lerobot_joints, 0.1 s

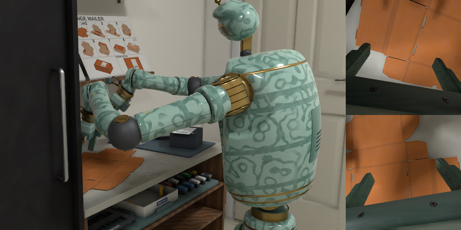R joints 88 17 -71 83 76 -88 -103, 670 -21 160, 56 22 -79, 24 -97 -10, 110. L joints 78 48 -61 102 103 -113 -83, 572 262 113, 25 -2 -97, 21 -98 7, 110. Torso joints 239. Base. Camera -241 1448 544, 38 -90 -21, -92 -39 1
{"right_j1.pos": 88.0, "right_j2.pos": 16.7, "right_j3.pos": -71.0, "right_j4.pos": 83.0, "right_j5.pos": 75.7, "right_j6.pos": -87.9, "right_j7.pos": -103.2, "right_grip.pos": 100, "left_j1.pos": 77.9, "left_j2.pos": 48.0, "left_j3.pos": -60.8, "left_j4.pos": 101.8, "left_j5.pos": 103.3, "left_j6.pos": -113.3, "left_j7.pos": -83.5, "left_grip.pos": 100, "t1.pos": 239.2, "forward.pos": 0.0, "left.pos": 0.0, "turn_left.pos": 0.0}

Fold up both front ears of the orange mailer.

{"right_j1.pos": 88.1, "right_j2.pos": 16.1, "right_j3.pos": -70.3, "right_j4.pos": 79.8, "right_j5.pos": 86.5, "right_j6.pos": -97.5, "right_j7.pos": -98.7, "right_grip.pos": 100, "left_j1.pos": 78.0, "left_j2.pos": 48.0, "left_j3.pos": -60.8, "left_j4.pos": 101.8, "left_j5.pos": 103.3, "left_j6.pos": -113.4, "left_j7.pos": -83.5, "left_grip.pos": 100, "t1.pos": 239.0, "forward.pos": 0.0, "left.pos": 0.0, "turn_left.pos": 0.0}
